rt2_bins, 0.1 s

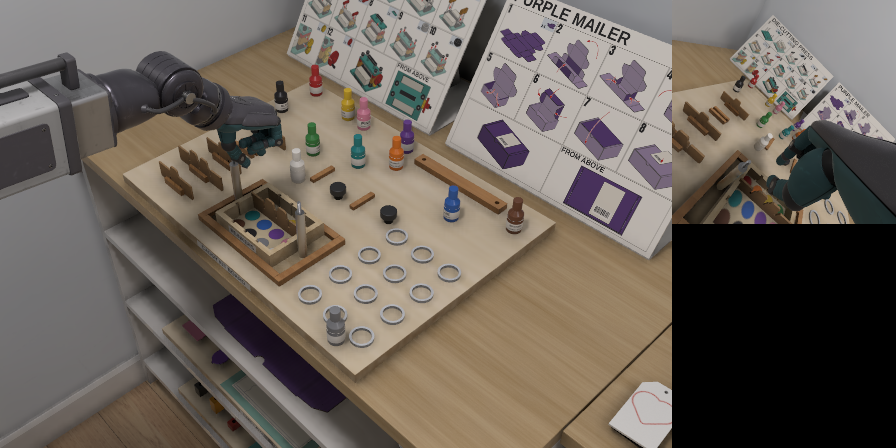R 649 214 145, 9 0 -100, 93 36 8, 0, tips 20 34 123, 21 67 123, 5 29 74, -9 31 82, -18 33 72. Base. Camera 372 -725 868, 30 68 -67, 91 -42 -3

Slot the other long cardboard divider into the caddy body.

0 122 145 130 128 130 126 255 128 128 128 128 128 128 128 128 128 128 128 128 128 128 128 128 128 128
